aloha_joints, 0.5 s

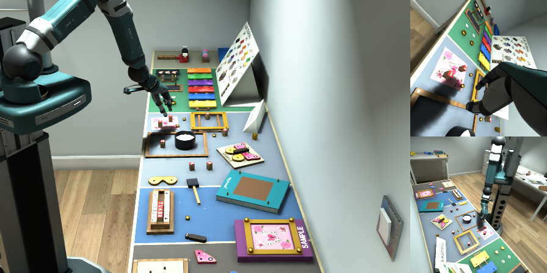R joints -78 51 112 -25 -33, 178 543 100, 36 9 -93, -25 97 0, 20, tips 15 22 125, 15 72 126, 6 43 74. Torso joints 761. Base. Camera 1319 -933 1017, -48 73 -48, 83 55 1
[-1.367, 0.893, 1.952, -0.434, -0.583, 0.21, 0.015, 0.022, 0.125, 0.015, 0.072, 0.126, 0.006, 0.043, 0.074, 0.761, 0.000, 0.000, 0.000]

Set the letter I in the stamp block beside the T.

[-1.474, 1.035, 1.850, -0.475, -0.575, 0.21, 0.015, 0.022, 0.125, 0.015, 0.072, 0.126, 0.006, 0.043, 0.073, 0.761, 0.000, 0.000, 0.000]
